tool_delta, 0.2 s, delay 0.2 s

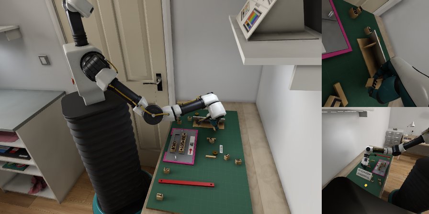R 259 735 929, 34 94 7, -21 0 98, 9, tips 15 30 124, 16 65 125, 7 44 65, -10 41 58, -22 41 52. Base. Camera 789, -4 52 85, 100 9 0

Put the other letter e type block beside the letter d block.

R557492460489500468491t501510497i501491497m500501498r499502498l500500500 B500500500
